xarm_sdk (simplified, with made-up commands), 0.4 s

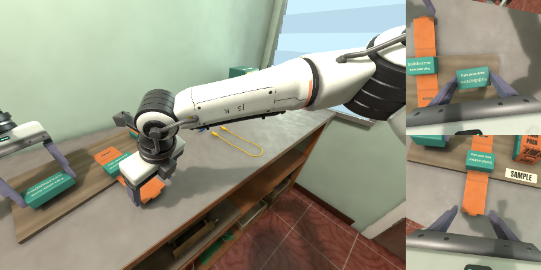R 413 131 46, 20 27 -94, 80 -60 0, 94. L 411 407 53, -14 -22 -97, -84 54 0, 92. Base. Camera 158 -2 390, 83 -2 -56, -2 -100 0
right.set_servo_cartesian([412.9, 130.6, 45.8, -179.9, -19.8, 53.2])
right.set_gripper_position(627)
left.set_servo_cartesian([411.0, 407.5, 52.9, -179.9, -15.0, -122.8])
left.set_gripper_position(608)
base.move(0.0, 0.0, 0.0)

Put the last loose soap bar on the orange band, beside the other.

right.set_servo_cartesian([412.8, 130.2, 45.5, -179.9, -19.8, 53.2])
left.set_servo_cartesian([477.6, 364.8, 73.1, -180.0, -15.2, -124.6])
left.set_gripper_position(582)
base.move(-0.1, 0.0, 0.0)
